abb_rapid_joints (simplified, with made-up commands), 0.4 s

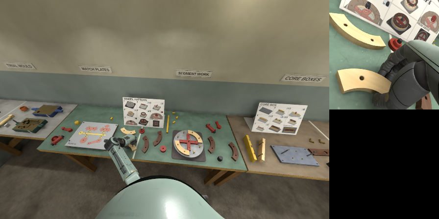R joints -33 16 81 -35 -84 69, 600 209 19, 0 0 -100, 80 -60 0, 33, tips 20 28 148, 31 81 150, 8 80 150, -14 48 79. Torso joints 763. Base. Head -9 45. Camera 110 -12 896, 70 -11 -71, -15 -99 0
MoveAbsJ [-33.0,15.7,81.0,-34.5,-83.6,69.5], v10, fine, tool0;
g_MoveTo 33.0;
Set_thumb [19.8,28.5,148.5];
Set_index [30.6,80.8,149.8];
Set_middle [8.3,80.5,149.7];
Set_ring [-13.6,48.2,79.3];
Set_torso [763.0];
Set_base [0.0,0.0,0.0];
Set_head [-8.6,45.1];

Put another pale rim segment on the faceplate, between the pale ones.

MoveAbsJ [-32.9,15.4,85.0,-34.1,-85.9,66.4], v60, fine, tool0;
g_MoveTo 15.3;
Set_thumb [23.8,71.5,132.5];
Set_index [28.6,60.8,143.8];
Set_middle [7.1,59.2,140.6];
Set_ring [-13.6,48.3,73.8];
